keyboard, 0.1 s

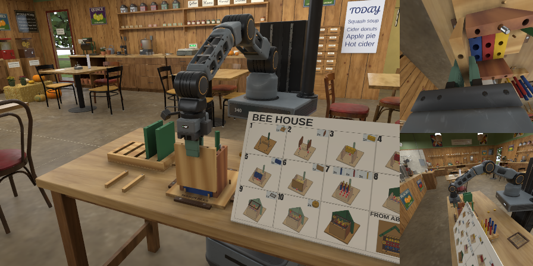R -23 307 730, 1 100 0, 42 0 91, 14. Base. Camera 468, -1 33 94, 100 3 0

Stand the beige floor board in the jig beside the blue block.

> s1 x6
